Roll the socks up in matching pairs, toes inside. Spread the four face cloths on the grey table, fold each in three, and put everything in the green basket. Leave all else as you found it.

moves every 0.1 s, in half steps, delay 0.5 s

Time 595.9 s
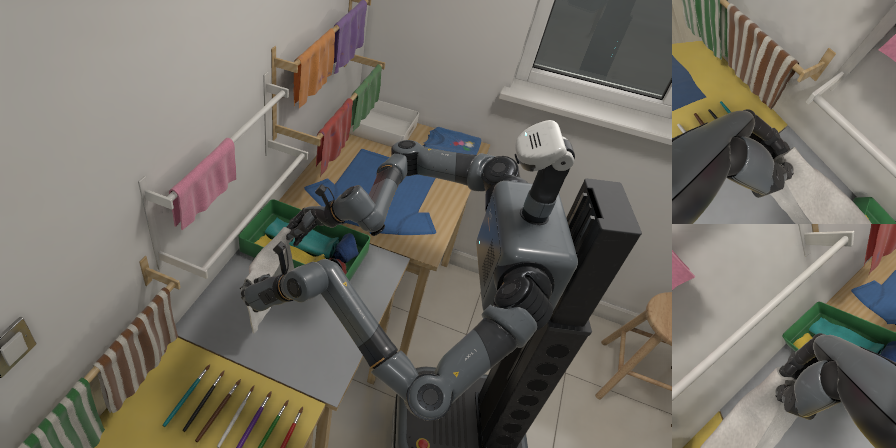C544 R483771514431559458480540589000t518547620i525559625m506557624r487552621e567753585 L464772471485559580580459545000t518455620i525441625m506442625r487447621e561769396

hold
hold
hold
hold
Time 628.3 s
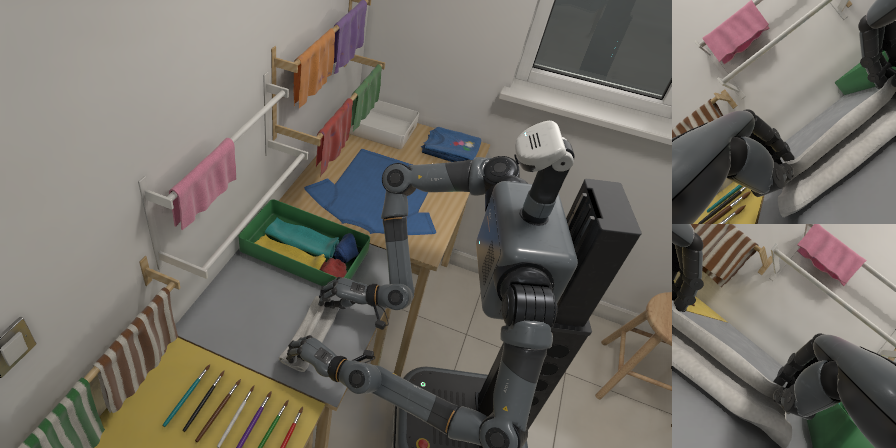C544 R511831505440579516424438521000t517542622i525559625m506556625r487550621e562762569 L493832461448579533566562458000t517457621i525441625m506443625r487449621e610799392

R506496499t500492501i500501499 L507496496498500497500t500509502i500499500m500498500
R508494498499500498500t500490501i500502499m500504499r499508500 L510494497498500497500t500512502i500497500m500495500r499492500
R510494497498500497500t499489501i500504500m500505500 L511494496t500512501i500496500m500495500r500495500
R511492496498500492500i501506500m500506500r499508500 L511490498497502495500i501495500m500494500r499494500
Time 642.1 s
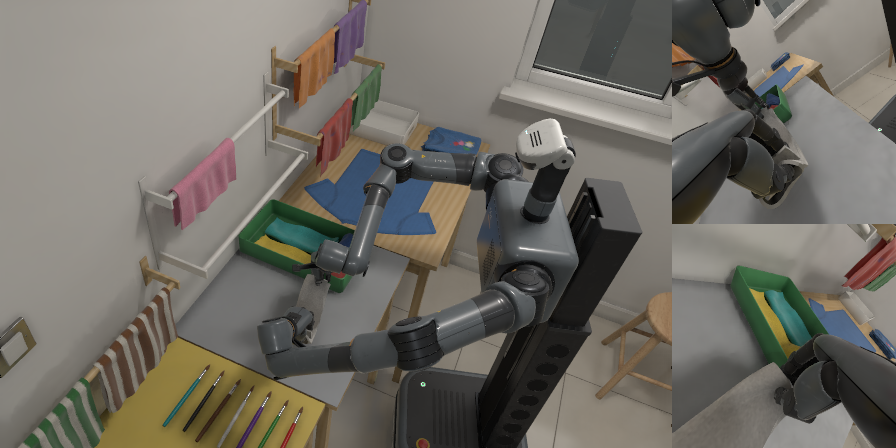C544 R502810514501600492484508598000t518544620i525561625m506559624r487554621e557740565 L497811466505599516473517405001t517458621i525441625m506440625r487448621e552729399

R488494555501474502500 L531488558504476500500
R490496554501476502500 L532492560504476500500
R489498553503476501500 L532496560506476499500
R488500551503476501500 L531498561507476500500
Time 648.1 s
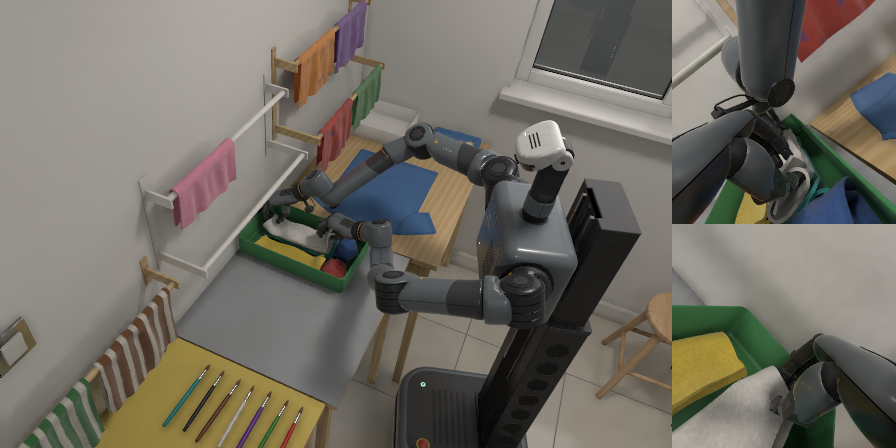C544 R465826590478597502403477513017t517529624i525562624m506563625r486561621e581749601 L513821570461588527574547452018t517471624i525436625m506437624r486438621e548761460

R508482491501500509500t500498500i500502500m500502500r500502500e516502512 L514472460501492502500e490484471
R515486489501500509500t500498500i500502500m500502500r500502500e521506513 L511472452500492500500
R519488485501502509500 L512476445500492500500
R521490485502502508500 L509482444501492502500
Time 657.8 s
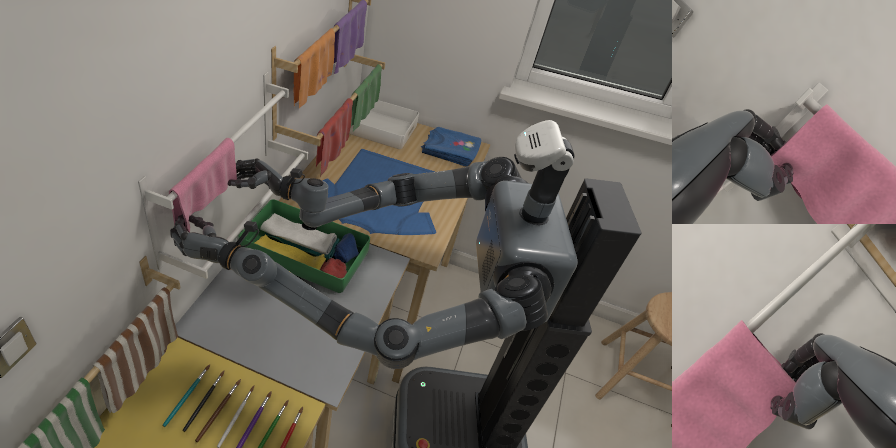C544 R444738533405509470469490595015t517531623i525563625m506563625r486561621e566771568 L424737490459509591591510540000t518455619i525441623m506441622r486439621e545756419

R500500500m500496501 Li499517494
Rm500494500r501494500 Lt503480490m500507497r500502500
Rm500494500r501494500
Rm500494500 Lt504479490i499518493r500502500
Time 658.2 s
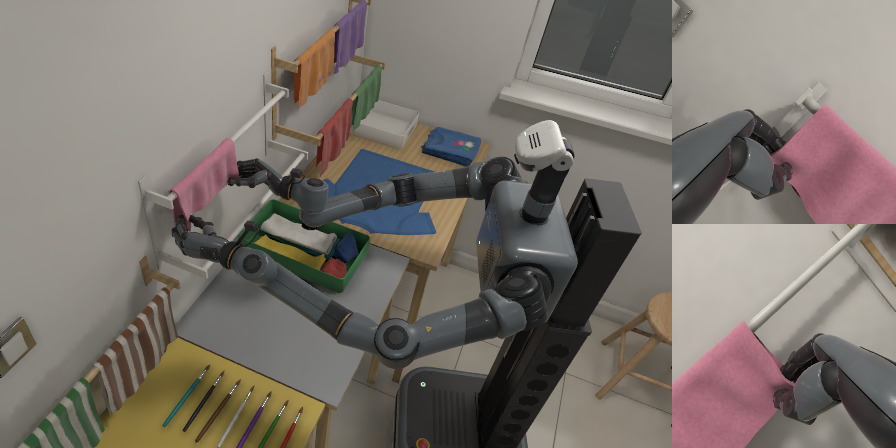C544 R444738533405509470469490595007t517536623i525560625m506559625r487557621e566771568 L424737490459509591591510540000t517455619i525441624m506442623r487443621e545756419

Rm500494500r500497499 Lm500507497
Rt501516496i499492498m500496498r500503499 Lt504479489
Rt503528489i499485495m500494495 Lt504478489i498519492m500508497
Rt505535484i498481493m500492494r500503500 Lr500501500
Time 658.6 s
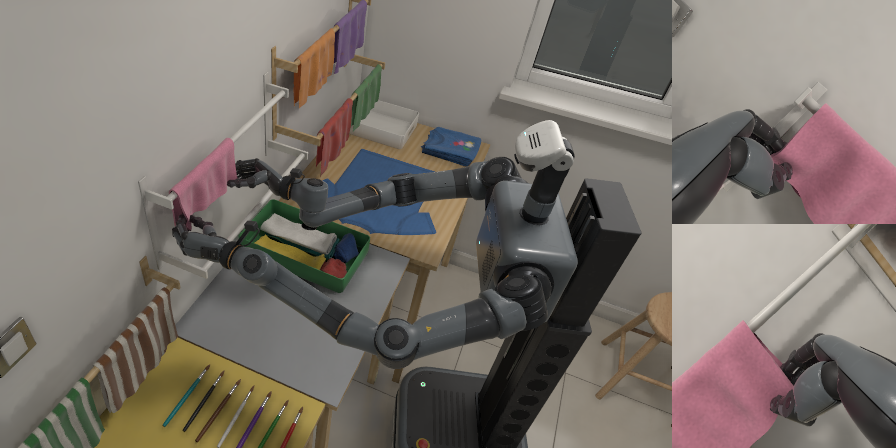C544 R444738533405509470469490595010t517531624i525564625m506552625r487549622e566771568 L424737490459509591591510540000t517455620i525441624m506443623r487445621e545756419

hold
Rr500499500
hold
Ri499487495
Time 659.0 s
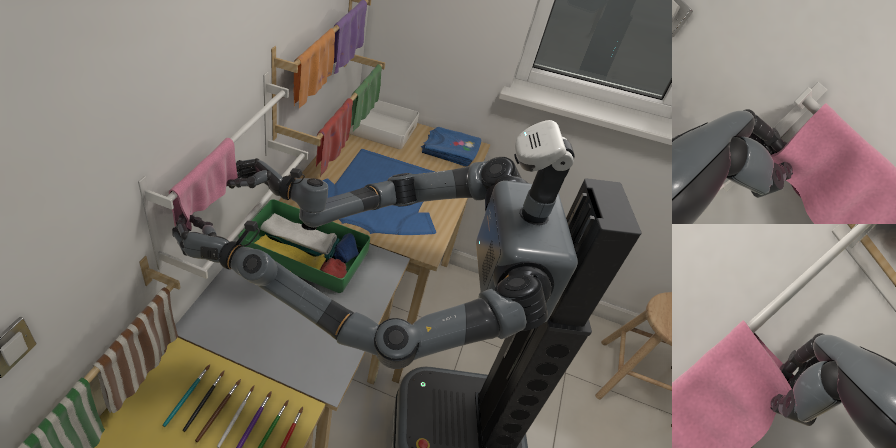C544 R444738533405509470469490595000t517539623i524557623m506550625r487550620e566771568 L424737490459509591591510540000t517455620i525441624m506443623r487446621e545756419

Li498520492
Rm500489495
Rr500499500 Lm500508497
Rt504527486 Lt504477488r500501500
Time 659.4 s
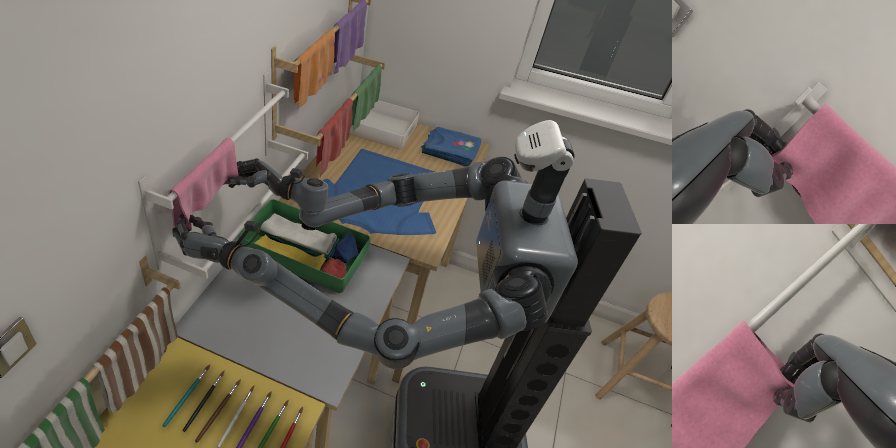C544 R444738533405509470469490595000t517542622i524556623m506551624r487550621e566771568 L424737490459509591591510540000t517455620i525441625m506443624r487447621e545756419

Lm500509497
Ri499487494m500489494 Lm500509496
Lt504476488
hold
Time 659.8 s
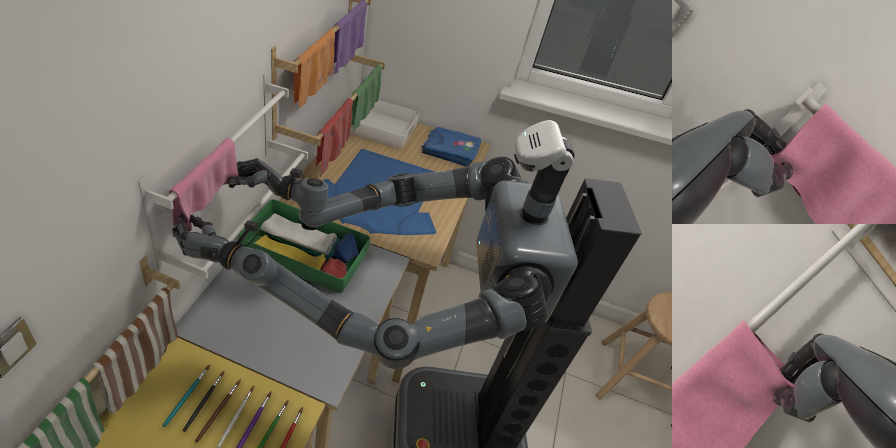C544 R444738533405509470469490595000t517542622i524556623m506550625r487550621e566771568 L424737490459509591591510540000t517455621i525441625m506443624r487447621e545756419

hold
Li498521491r500501500
hold
hold
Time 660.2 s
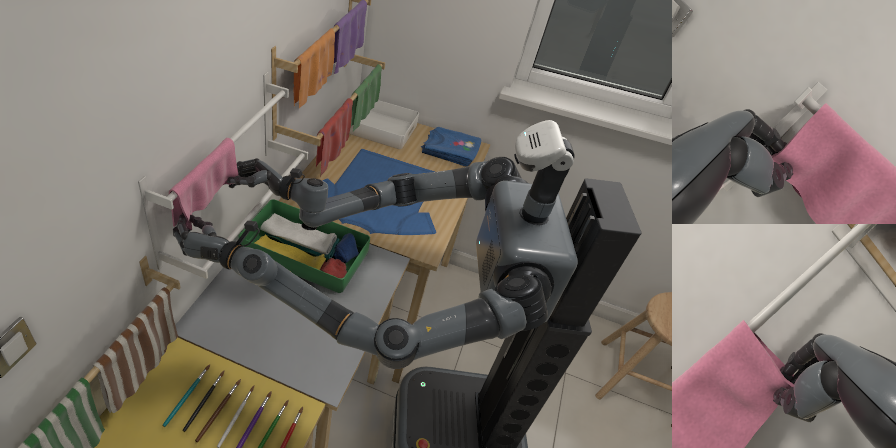C544 R444738533405509470469490595000t517542622i524556623m506550625r487549621e566771568 L424737490459509591591510540000t517455621i525442625m506444624r487448621e545756419

Lt504476487m500509496
hold
hold
R513494495495500491500 L513492495496500493500
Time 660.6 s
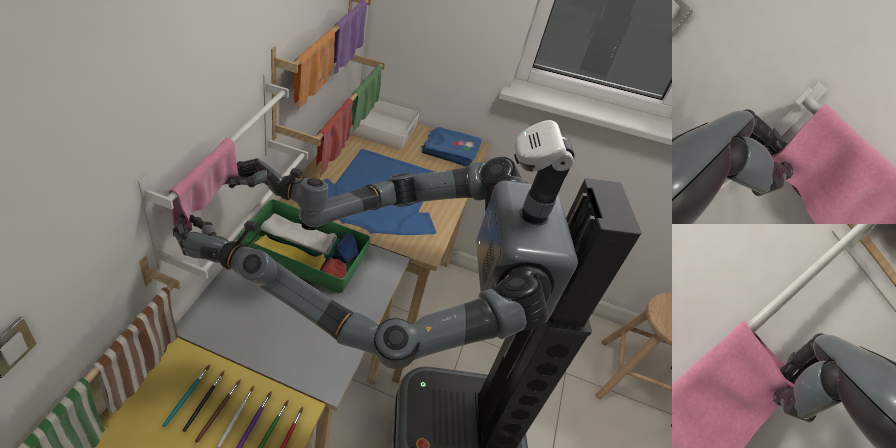C544 R444738533405509470469490595000t517542622i524556623m506550625r487549621e566771568 L424737490459509591591510540000t517455621i525441625m506444624r487449621e545756419

R528486488493500483500 L526486489493500483500
R537478483492500482500 L534480483491500480500
R537474483492500482500 L536478482491502480500e514404444
R533474485492500479500e496496493 L535478484491502480500e520398454
R534474487492502479500e490484490 L534476483489500481500e523404464
R536468486492502482500 L536470482489500481500
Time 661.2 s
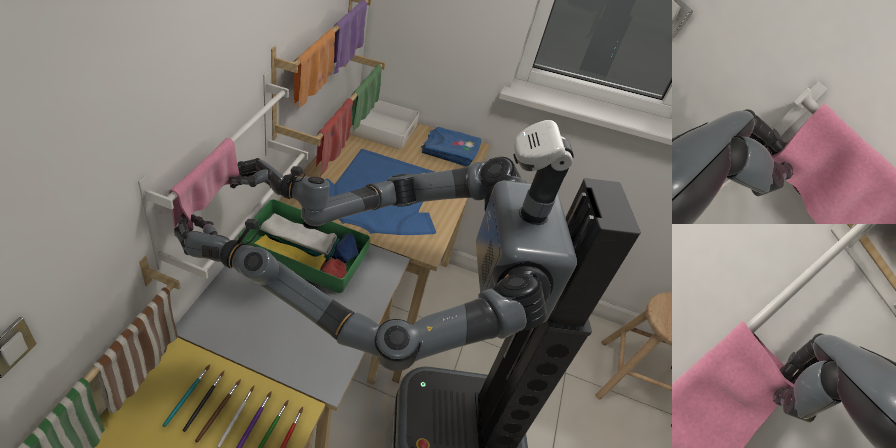C544 R446737532406514469468495595000t517542622i524556623m506550625r487549621e566771568 L427736489460514591592506540000t517455621i525441625m506444624r487449621e546750413

R538460482493500483500 L538462482490500483500
R539454484493500483500 L541454483490500483500
R539450484492500482500 L540450486492500482500
R540446486492500482500 L541446488492500482500
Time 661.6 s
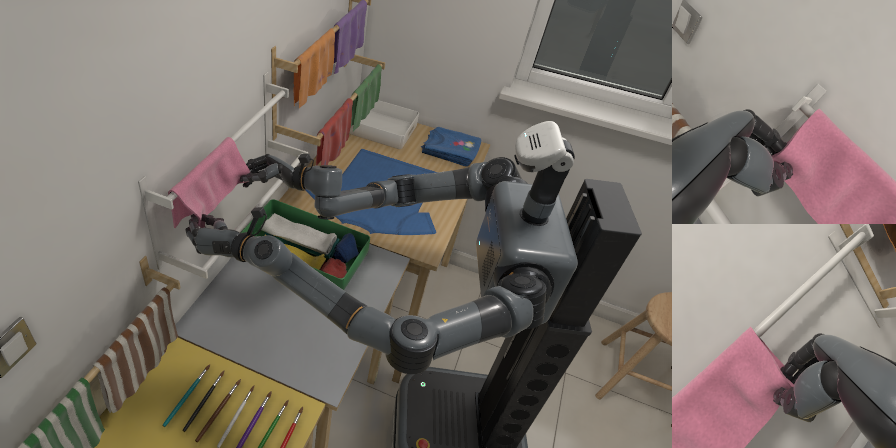C544 R455731528409527468469507595000t518542622i524556623m506550625r487549621e564769566 L435731485463527589592494540000t517455621i525442625m506444624r487449621e549730403

R542444485493500483500e480456482 L543446487490502483500
R544444484493500483500 L545442486491502484500
R545444486493500483500 L545444486493500483500
R539456487495500487500 L539456487494500485500
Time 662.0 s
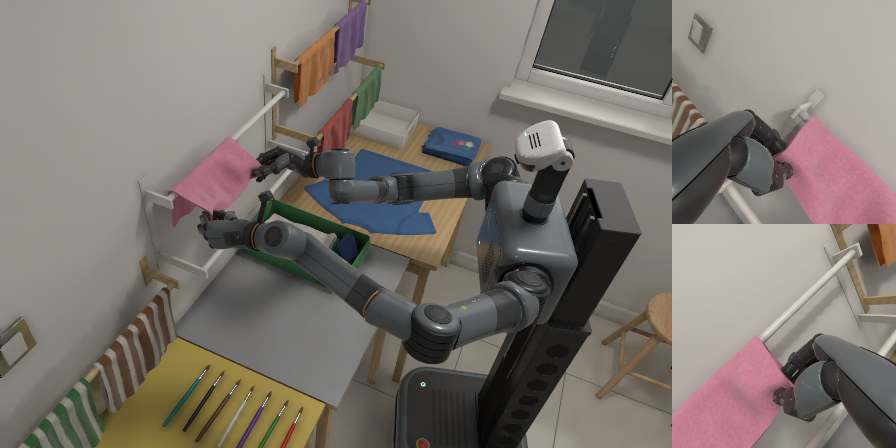C544 R464721525413536466470517594000t518542622i524556623m506550625r487549621e561764562 L444721481467536587590484541000t517455621i524442625m506444624r487449621e556714399

R531466489496500489500 L532466491493502488500
R525472490496500489500 L526472492494502490500e513478502
R524468489495500491500e497440534 L526472492494500490500
R534460487496500489500e508388590 L535462489493500488500
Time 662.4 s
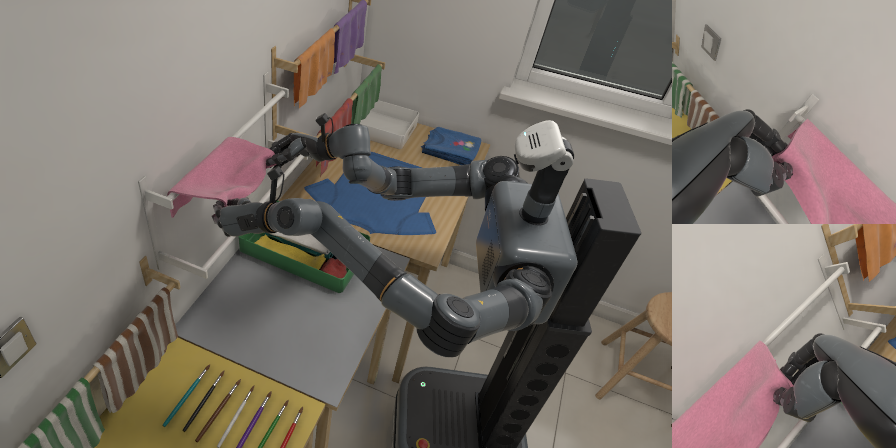C544 R473711522418544464472524593000t518542622i524556623m506550625r487549621e557755557 L453711478472544585588476541000t517455621i524442625m506444624r487449621e561706396

R552448491492500482500e527348602 L551446484492500482500
R559448491489500476500e538352570 L557444483490500478500
R552456491489500476500e537384536 L551454484490500478500
R534478492491500480500e530426520 L532480488492500482500
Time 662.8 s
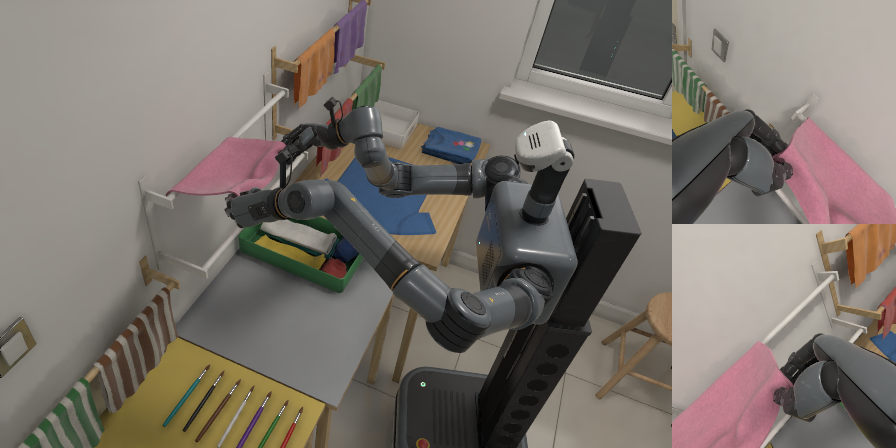C544 R480703518422549462474530592000t518542622i524556623m506550625r487549621e555746557 L460704475477550583585469542000t517455621i524442625m506444624r487449621e564702396

R517508493495500487500e520462518 L513510490494500490500
R506538494498498492500e517488525 L506540494496500493500
R504558495497498495500e516500532 L506560494497500495500
R507572496497500495500e517502534 L506572494498500497500
